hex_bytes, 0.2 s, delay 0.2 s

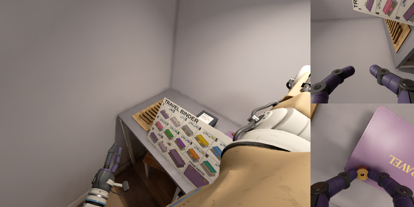R 586 607 359, 0 100 1, -95 0 30, 14, tips 0 -15 146, 0 15 146. L -151 442 254, 14 0 99, 0 100 0, 24, tips 0 20 146, 0 -20 146. Base. Head -40 39. Camera 671, 0 63 78, 100 0 0

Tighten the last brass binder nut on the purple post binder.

80080080080C800D66FFF800800800800800800800800800800800800CF9800800800800800800800800800800800
